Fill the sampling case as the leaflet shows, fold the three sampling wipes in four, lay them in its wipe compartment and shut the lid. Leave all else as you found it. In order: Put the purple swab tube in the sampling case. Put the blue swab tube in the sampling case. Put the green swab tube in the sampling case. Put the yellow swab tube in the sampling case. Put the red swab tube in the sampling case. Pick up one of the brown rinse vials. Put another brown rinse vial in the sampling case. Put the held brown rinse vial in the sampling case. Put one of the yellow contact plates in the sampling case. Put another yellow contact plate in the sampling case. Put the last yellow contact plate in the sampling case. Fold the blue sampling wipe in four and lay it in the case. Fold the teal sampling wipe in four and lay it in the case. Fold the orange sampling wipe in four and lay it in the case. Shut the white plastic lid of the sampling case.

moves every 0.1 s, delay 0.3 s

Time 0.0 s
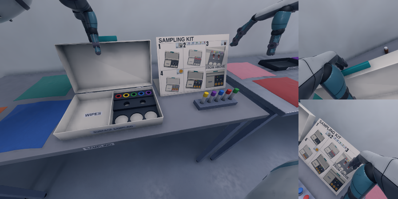C543 R608529366500600500459500591119t521486652i530630654m506630655e666552273 L442531368500600500541500409119t522514652i530370654m506370654e373512269 E476543

hold
E509499
E533495
E566491
E599486
E623483
E635481
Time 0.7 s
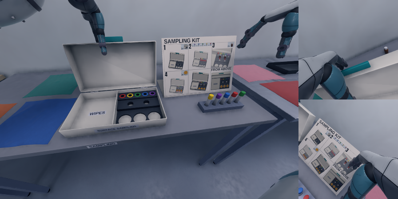C542 R624530352500600500470500595119t521486652i530630654m506630655e670553254 L459531374500600500530500405119t522514652i530370654m506370654e378512283 E482542

E631481
E613484
E581489
hold
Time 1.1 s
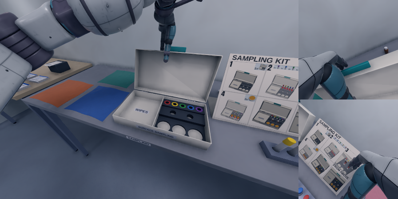C537 R670532267500600500524500597119t521486652i530630654m506630655e658554159 L541533372500600500475500403119t522514652i530370654m506370654e424514337 E514537

hold
hold
hold
hold
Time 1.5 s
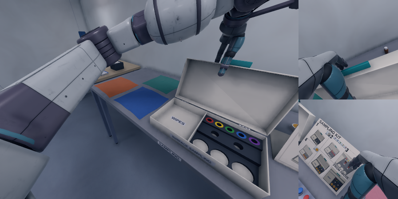C535 R674532219500600500550500587119t521486652i530630654m506630655e634555118 L579534355500600500450500413119t522514652i530370654m506370654e457515353 E530535

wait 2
E497500
E482500
E456500
E426500
E397500
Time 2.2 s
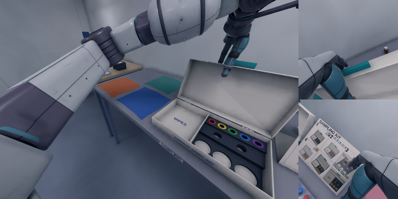C535 R674532219500600500550500587119t521486652i530630654m506630655e634555118 L579534355500600500450500413119t522514652i530370654m506370654e457515353 E529535

E372500
E353500
E341500
E337500
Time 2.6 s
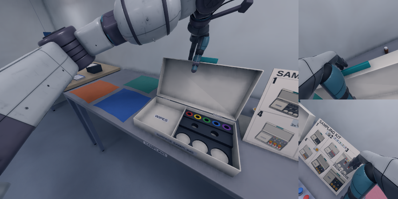C535 R667532276500600500519500598119t521486652i530630654m506630655e662555167 L533534374500600500481500402119t522514652i530370654m506370654e419515332 E511535

E342500
E354500
E373500
E399500
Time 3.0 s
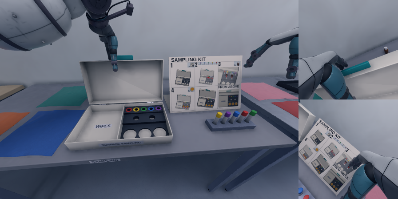C535 R598532372500600500453500588119t521486652i530630654m506630655e662555284 L432534363500600500547500412119t522514652i530370654m506370654e370515258 E471535

E429500
hold
hold
hold
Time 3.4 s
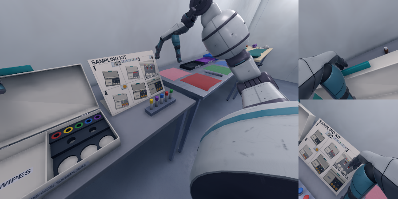C535 R510532403500600500414500551119t521486652i530630654m506630655e610555360 L372534310500600500586500448119t522514652i530370654m506370654e372515188 E440535

hold
hold
hold
hold
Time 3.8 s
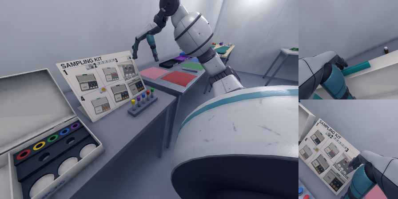C535 R493532403500600500410500543119t521486652i530630654m506630655e597555370 L365534297500600500590500457119t522514652i530370654m506370654e376515176 E435535

L500499500
R500497500 L500496500e499503503
R500492500e497496501 L501492500e499506505
R500487499e497493501 L501488500e499504506
R501484499e498488501 L500484500e501499506
R501481500500500500500e498484501 L500481500e502496506
R500477500e498480501 L501477500e502491506
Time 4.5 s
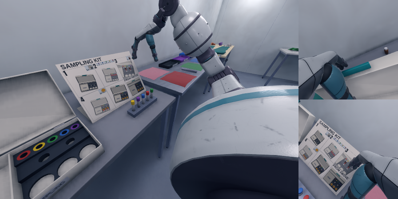C535 R492533403499600500410499543119t521486652i530630654m506630655e595556371 L364534298500600500590500457119t522514652i530370654m506370654e376519178 E435535

R500473500e498477502 L501474500500500501500e503488506
R500476500e498480502 L500476499e502489506
R500483500e499485501 L500483499e502491504
R500486500e500487500 L499485501e502491503
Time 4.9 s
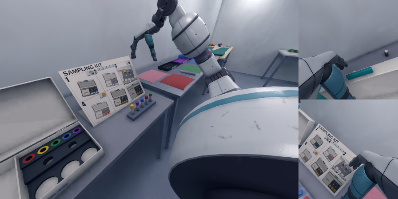C535 R491532404499600500410499543119t521486652i530630654m506630655e592556373 L363532298500600500590500457119t522514652i530370654m506370654e375524182 E435535

R500484500e500485500 L500484501e502490504
R500482500e500484500 L501482500e502488503
R500482500e500483500 L500482500e502487502
R500482500e500483500 L500482500e502487502
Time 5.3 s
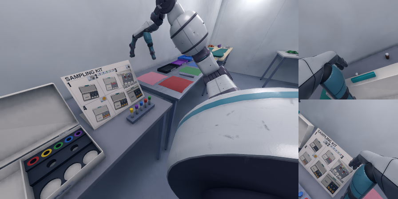C535 R489530405499600500410499543119t521486652i530630654m506630655e590555374 L361531299500600500590500457119t522514652i530370654m506370654e374526184 E435535

R500481500e500483500 L500482500e502487503
R500481500e500483500 L500481500e503487502
R500479500e501480500 L500479500e503484502
R500481500500500501500e501482499 L500480500e503484502
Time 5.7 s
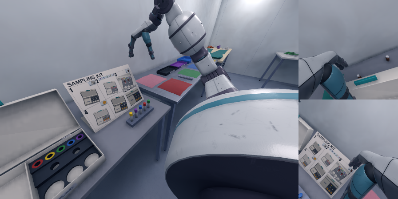C535 R488530406499600500410499543119t521486652i530630654m506630655e588555375 L359531300499600500590501457119t522514652i530370654m506370654e373528186 E435535

R500480500e501481499 L500480500e503485502
R500477500e501478500 L500477500e504482502
R500478500e500478500 L501478500e504483502
R500479499e501479500 L501478499e504483502
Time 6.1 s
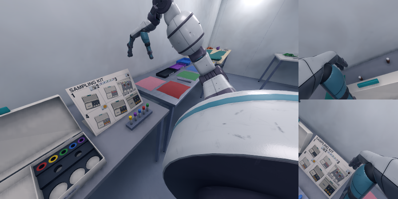C535 R486530407499600500410499543119t521486652i530630654m506630655e586556376 L357531301500600500590500457119t522514652i530370654m506370654e373530188 E435535

R500481499501500500500e501481499 L500480500e504484501
R501481500e501480499 L500481500500500501500e505483501
R500476500e502476499 L500477500e506480501
R500476500e503474499 L501475499e506480501
